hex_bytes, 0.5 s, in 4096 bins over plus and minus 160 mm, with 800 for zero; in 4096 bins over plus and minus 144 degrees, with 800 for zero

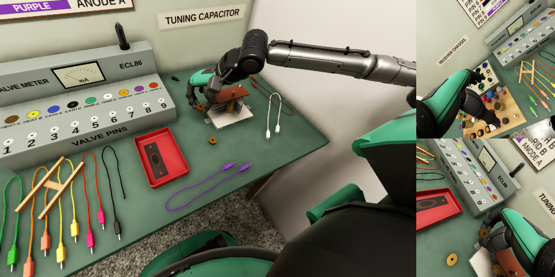R 4 363 375, 0 100 0, -82 0 57, 18, tips 16 31 124, 24 64 125, 7 65 125, -10 43 56, -22 42 51. L -454 191 -25, 0 100 0, 46 0 -89, 96, tips 15 12 123, 21 -106 124, 4 -106 125, -13 -107 122, -28 -104 102. Base. Head -28 47. Camera 1262, 6 81 58, 100 -7 0

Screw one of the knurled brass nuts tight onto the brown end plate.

6B57F57468077FB5C8F69800800800800800800800800800800800800800800800800800800800800800000800800800800800800800800800800800800800800800800800800800800
